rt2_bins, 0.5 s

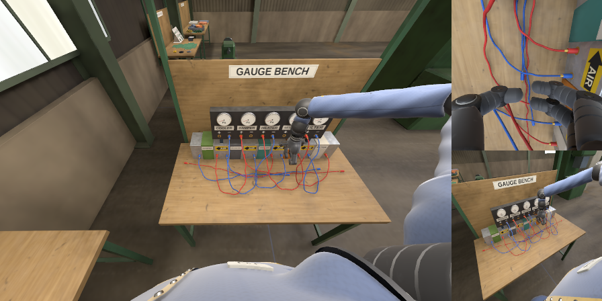R 674 -494 155, -2 -10 -99, 98 -19 0, 12, tips 0 -18 157, 15 17 159, -15 16 159. Base. Camera 136 -20 888, 67 -9 -74, -14 -99 0

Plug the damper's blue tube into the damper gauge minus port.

0 122 115 67 121 136 136 234 128 126 130 128 130 130 128 131 130 128 128 128
